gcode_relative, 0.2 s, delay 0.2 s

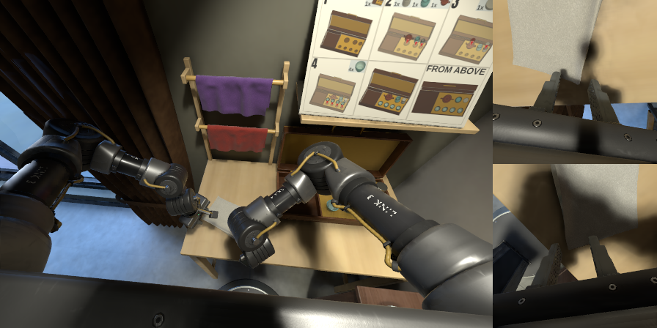R 305 -2 48, 25 4 -97, 88 -43 21, 40. L 406 203 47, 19 -9 -98, -88 43 -21, 40. Base. Head 5 52. Camera 125 6 758, 62 5 -78, 8 -100 0

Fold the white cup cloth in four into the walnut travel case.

T1 G91 G1 X21.6 Y1.1 Z5.0 A0.7 B1.4 C7.6 S40.1
T2 G91 G1 X-7.1 Y-8.7 Z5.0 A-0.7 B1.8 C7.4 S40.1
